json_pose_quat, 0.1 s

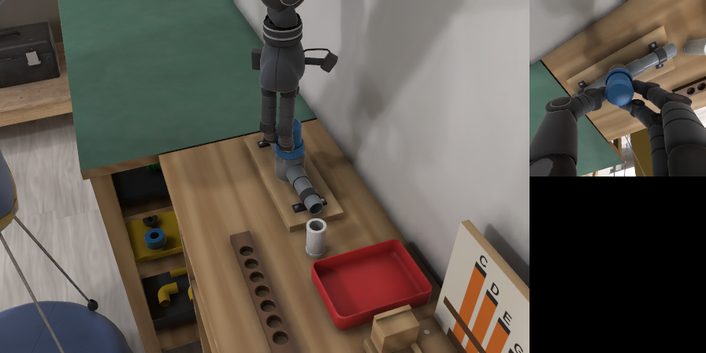R 599 -306 888, 0 1 -100, -72 -69 -1, 21, tips 0 -24 176, 15 29 179, -15 10 173. Camera 152 -950 1466, 40 64 -66, 83 -56 -3
{"arm": {"position": [0.599, -0.306, 0.888], "rotation": [0.004, -0.919, 0.393, 0.003], "gripper": 0.021, "thumb": [0.000, -0.024, 0.176], "index": [0.015, 0.029, 0.179], "middle": [-0.015, 0.010, 0.173]}}

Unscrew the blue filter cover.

{"arm": {"position": [0.599, -0.316, 0.888], "rotation": [0.000, -0.980, 0.198, -0.001], "gripper": 0.006, "thumb": [0.000, -0.004, 0.169], "index": [0.015, 0.009, 0.172], "middle": [-0.015, 0.011, 0.173]}}
